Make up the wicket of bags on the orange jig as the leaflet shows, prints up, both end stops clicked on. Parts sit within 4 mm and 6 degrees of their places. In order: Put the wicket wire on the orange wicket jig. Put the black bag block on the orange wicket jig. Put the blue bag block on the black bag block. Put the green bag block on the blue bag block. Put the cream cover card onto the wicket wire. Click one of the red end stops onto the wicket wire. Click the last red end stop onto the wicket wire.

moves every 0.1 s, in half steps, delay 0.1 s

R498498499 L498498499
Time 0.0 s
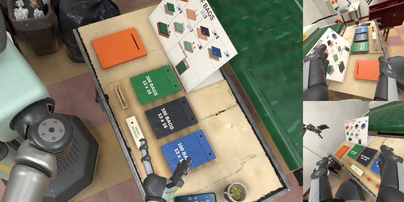C568 R536725296521534592587537466126t500425645i523574647m500574647r477574647e438686218 L497727451558540429419535454126t500576645i523426647m500426647r477426647e384717481

R498492499 L498494499
R498480499e500482500 L498480499e500482500
R496468499e500468500 L498468499e500468500
R496466499e502462499 L496464499e500464500
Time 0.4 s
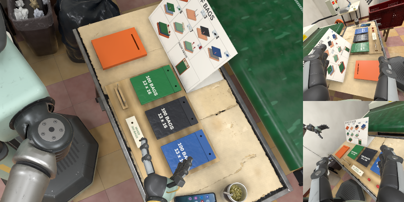C568 R536722296521534592587537466126t500425645i523574647m500574647r477574647e438685218 L497724451558540429419535454126t500576645i523426647m500426647r477426647e384715481

R496478499e502474499 L496478499e500476500
R498492499
hold
hold
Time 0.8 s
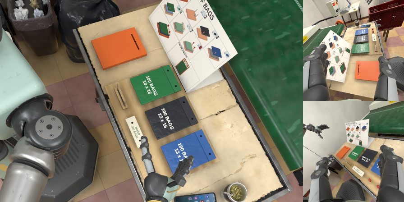C568 R536718296521534592587537466126t500425645i523574647m500574647r477574647e438679218 L497721451558541429419535454126t500576645i523426647m500426647r477426647e384710481

hold
hold
B498502499
B491508497
B481517494
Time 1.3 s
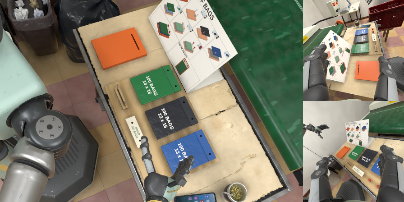C568 R535718296521534592587537466126t500425645i523574647m500574647r477574647e437679218 L497721451558541429418535454126t500576645i523426647m500426647r477426647e384710481

B470526491
B462533489
L488496499 B457537487
B455539486
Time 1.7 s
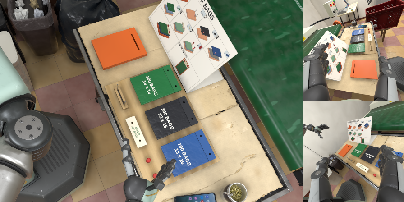C568 R515718293524534591586537464126t500425645i523574647m500574647r477574647e410679219 L481720449555541427417535457126t500576645i523426647m500426647r477426647e366710483

B456539486
B460535487
B466530489
B475522492
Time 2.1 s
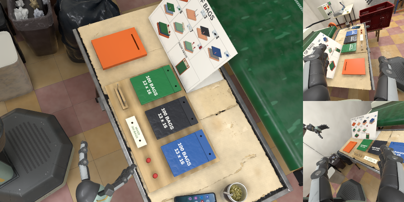C568 R491718291528534590584536461126t500425645i523574647m500574647r477574647e389680220 L462720448553540425416535460126t500576645i523426647m500426647r477426647e353710485

B485513495
hold
hold
hold
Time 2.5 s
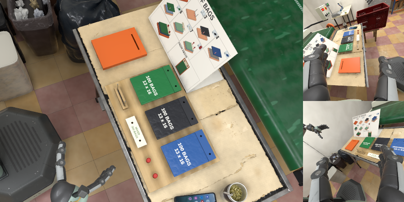C568 R479717290529534589584536459126t500425645i523574647m500574647r477574647e376680221 L454720447552540424415536461126t500576645i523426647m500426647r477426647e345710487

hold
hold
R492496500
Ri500503499r500503499
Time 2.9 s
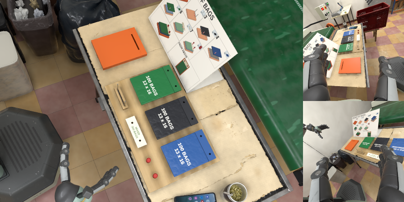C568 R481718290529534590584537459126t500425645i523574647m500574647r477574647e377679221 L455720447551541424415535461126t500576645i523426647m500426647r477426647e345710486

Ri500512495r500512495
Ri500518491r500518491
Ri500518490r500518490
Ri500518487r500518487
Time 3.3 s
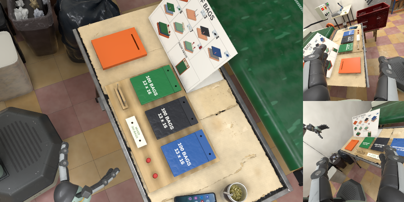C568 R481718290529534590584537459126t500425645i523584643m500574647r477584643e377680221 L455721447551541424415535461126t500576645i523426647m500426647r477426647e345710486

Ri500513490r500513490
hold
Ri500504496r500504496
Rt500501500
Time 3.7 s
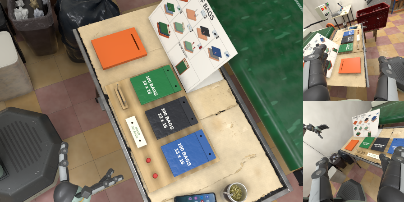C568 R481718290529534590584537459126t500424645i523601631m500574647r477601631e377679221 L455720447551540424415535461126t500576645i523426647m500426647r477426647e345710486

R509508506499502502500t500504500m500496500
R522522518497506505500t500507500m500493500
R539538531494510509500t500510500m500490500
R553552541493512513500t500511500m500490500
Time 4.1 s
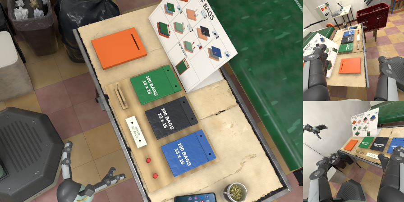C568 R483720292530535589582538457124t500428645i523598633m500570647r477598633e380679220 L455720447551540424415535461126t500576645i523426647m500426647r477426647e345710486

R560560549490516514500t500503501m500494502
R561564553488518513500t500496500m500501500
R558566556487518511500t500498499m500499499e599516495
R553566557487518511500t500503499e599522499
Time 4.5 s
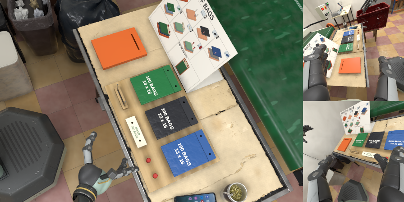C568 R496734302535545582573542446110t500434646i523598633m500562648r477598633e398680217 L455721447551541424415535461126t500576645i523426647m500426647r477426647e345710486

R548566562485518509500t500505499m500498499e604522506
R544566567483518508500t500505500m500499500e607524511
R537566572482518506500t500513502i500503498m500480502r500503498e612532523 L498500499
R532566575481518503500t500500499i500505496m500499500r500505496e614540532
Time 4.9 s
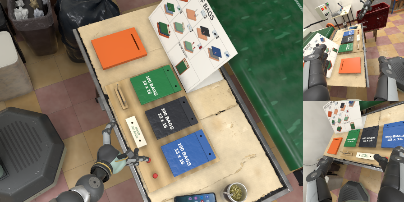C568 R508749316541556572562541433105t500437645i523598633m500560647r477598633e421685218 L455720447551541424415535461126t500576645i523426647m500426647r477426647e345710486

R527562579480518499500t500502500i500504496m500496500r500504496
R523558585479518494500t500497499m500509499
R513552592480516491500i500502498r500502498
R505544599481516485500i500502498m500505499r500502498
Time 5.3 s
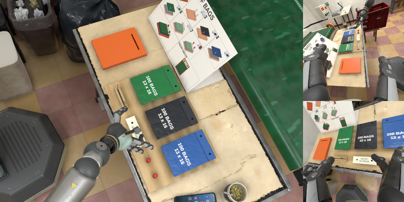C568 R514764333549566558553530421096t500440645i523600632m500554647r477600632e445694226 L455721447551541424415535461126t500576645i523426647m500426647r477426647e345710486

R494530604485516479500
R485516606488514474500
R474502607491510471500
R466492605495508470500e571560616
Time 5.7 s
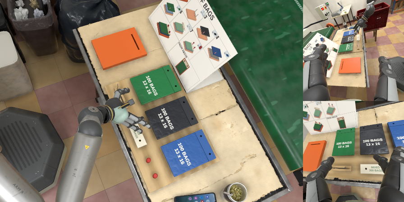C568 R514771354563564544547514413101t500440645i523599633m500559647r477599633e467709245 L455721447551541424415535461126t500576645i523426647m500426647r477426647e345710487

R471502581498506475500i500503498r500503498e551534590
R482526547500504485500e531506556
R488542524500502492500i500504496r500504496
R492542516502500492500
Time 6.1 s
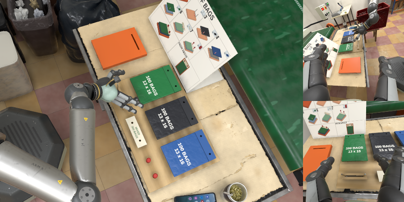C568 R509775373575553540544504411101t500440645i523600631m500559646r477600631e480716266 L455721448551540424415535461126t500576645i523426647m500426647r477426647e345710487

R496544509i500502498r500502498
R499544502
R499532498501500498500
R499512498
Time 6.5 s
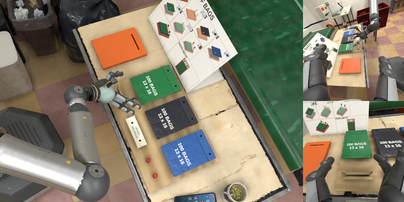C568 R508784375577550540545503411102t500440645i523602629m500559646r477602629e484712274 L455721447551540424415535461126t500576645i523426647m500426647r477426647e345710487

hold
hold
hold
hold
R497500495
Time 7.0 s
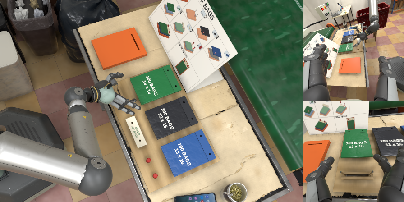C568 R508785374577550540545502411102t500440645i523603629m500559646r477603629e485710277 L455721447551540424415535461126t500576645i523426647m500426647r477426647e345710487

hold
R497498497
hold
hold
R493510496500502500500t500501500m500499500
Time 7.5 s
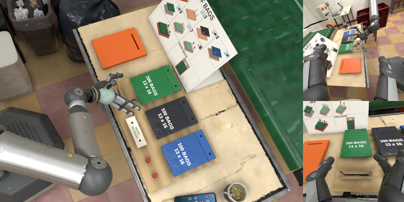C568 R508785374577550540545502411102t500440645i523603629m500559646r477603629e485710277 L455721447551540424415535461126t500576645i523426647m500426647r477426647e345710487

R487524495t500504500m500495500e510484540
R489530495t500508500e515478552
R493532496t500509500m500495500e510482550
R495528497t500502500m500494500e506490539
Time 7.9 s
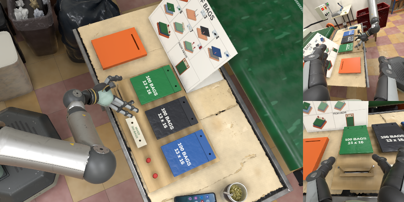C568 R506792373577550539544502410091t500446645i523603629m500554646r477603629e488705288 L455721447551540424415535461126t500576645i523426647m500426647r477426647e345710487

R497518497t500501500e504498524
Rm500496500e500504506
R497502497t500502500
Rt500503500
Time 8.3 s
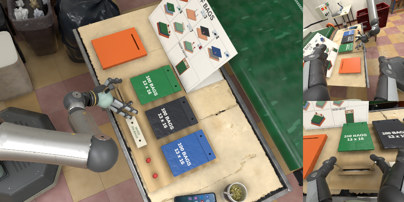C568 R506794373577550539544502410086t500446645i523603629m500550646r477603629e489704291 L455721447551540424415535461126t500576645i523426647m500426647r477426647e345710487

Ri500499501m500494500r500499501
Rt500501500i500500501m500498500r500500501
Rt500503500m500496500
R497498497t500506500m500494500e503494505
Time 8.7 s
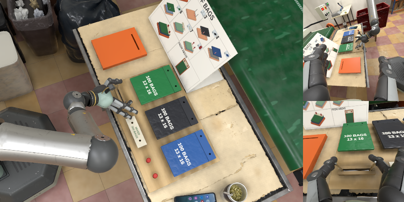C568 R506794373577550539544502410080t500448645i523603629m500546646r477603629e489705291 L455721447551540424415535461126t500576645i523426647m500426647r477426647e345710487

Rt500510500m500491500
Rt500511500i500501499m500489500r500501499
Rt500509500m500488500
Rt500496500m500498500
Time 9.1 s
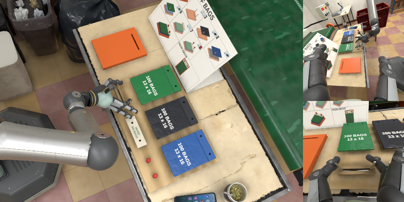C568 R506794373577550539544502410065t500456645i523601631m500539646r477601631e489703292 L455721447551540424415535461126t500576645i523426647m500426647r477426647e345710487

Rt500498500i500499500m500495500r500499500
Ri500497502r500497502
Rt500504500i500496503m500494500r500496503
Ri500498501r500498501
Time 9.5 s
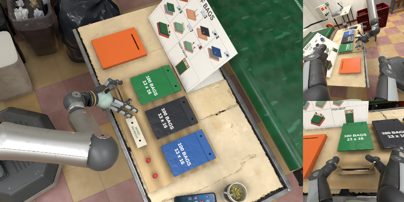C568 R506794373577550539544502410067t500454645i523596635m500538647r477596635e489703292 L455721447551540424415535461126t500576645i523426647m500426647r477426647e345710487

hold
Ri500502498r500502498
hold
hold
R498492499
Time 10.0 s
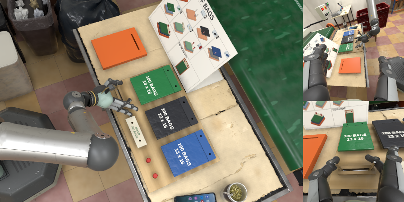C568 R506794373577550539544502410066t500454645i523590639m500538647r477590639e489703292 L455721447551540424415535461126t500576645i523426647m500426647r477426647e345710487

R498484499
R497468497
R496456501e493502455
R497458512499500502500e487528441
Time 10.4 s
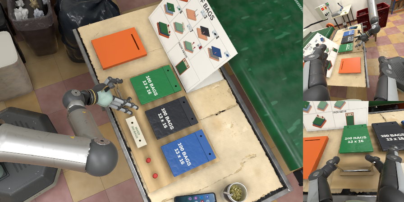C568 R506789373577550539544502410065t500455645i523590639m500537647r477590639e488703289 L455721447551540424415535461126t500576645i523426647m500426647r477426647e345710487

R499470520499500504500e481560439
R505474522498500506500e478572451
R507474522497500505500
R509476529497500505500
